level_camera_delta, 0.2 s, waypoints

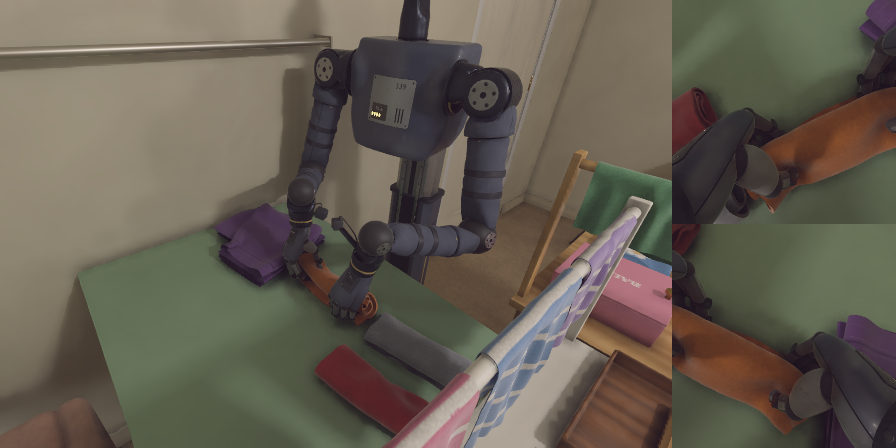R -44 612 745, 49 86 10, -68 45 -57, 24, tips 16 29 124, 21 68 126, 4 67 125, -12 64 122, -28 66 109. L 47 612 637, 18 86 47, 68 -46 57, 26, tips 15 -28 124, 21 -69 126, 4 -69 125, -12 -65 121, -28 -67 109. Base. Camera 1441, 1 53 85, 100 -3 0

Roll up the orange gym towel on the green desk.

R500500500500500500499t499501500i500499500m500499500r500498500l500498500 L500500500500500500498t500499501i500501500m500501500r500502500l500502500 B500500500
